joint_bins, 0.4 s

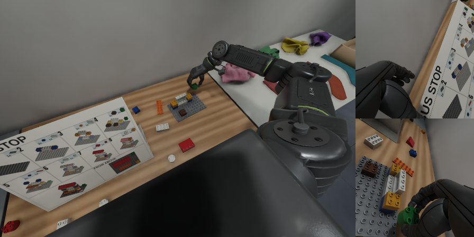R joints 59 69 -67 88 112 -62 -60, 505 -331 91, 0 1 -100, 38 93 1, 25, tips 13 20 104, 20 57 105, 5 57 105, -8 35 48, -18 34 43. L joints 123 98 -94 118 108 -81 -11, 380 380 317, 0 0 -100, -82 57 0, 81, tips 13 10 103, 18 -89 104, 3 -90 105, -11 -90 102, -24 -88 86. Torso joints 666. Base. Camera 113 -30 560, 45 -23 -86, -45 -90 0

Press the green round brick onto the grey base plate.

115 123 128 121 127 142 123 33 128 128 128 128 128 128 128 128 128 128 128 128 128 128 128 128 128 128 128 128 128 128 255 128 128 128 128 128 128 128 128 128 128 128 128 128 128 128 128 128 128 128
